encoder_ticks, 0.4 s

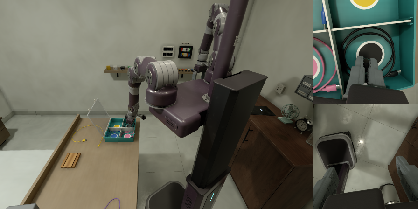R joints 38 23 32 100 0 25 -38, 343 -410 357, 0 0 -100, 0 -100 0, 94. L joints -11 95 14 60 -151 8 -159, 499 121 29, 30 1 -95, 61 -77 18, 9. Torso joints 981. Base. Camera -366 533 815, 67 -52 -53, -59 -81 4
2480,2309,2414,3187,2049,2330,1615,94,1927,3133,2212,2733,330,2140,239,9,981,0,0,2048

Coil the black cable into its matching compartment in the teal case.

2481,2310,2414,3187,2049,2330,1615,94,1949,3150,2202,2706,413,2138,304,0,981,0,0,2048
